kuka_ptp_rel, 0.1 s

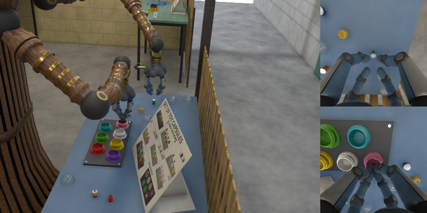R joints 26 57 -101 112 55 -94 43, 482 43 76, 0 -1 -100, 71 70 0, 2, tips 0 -8 180, 12 1 180, 0 14 180, -13 1 180. L joints 50 92 -124 102 84 -56 8, 636 314 89, 0 0 -100, -70 71 0, 33, tips 0 26 179, 26 0 179, 0 -26 179, -27 0 179. Torso joints 479. Base. Camera 668 -1421 950, 0 87 -49, 100 2 5

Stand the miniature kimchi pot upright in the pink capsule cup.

R: PTP_REL {A1 -0.05, A2 -0.18, A3 -0.17, A4 -0.35, A5 -0.24, A6 0.26, A7 -0.16}
R: GRIP(0.5)
L: GRIP(32.7)
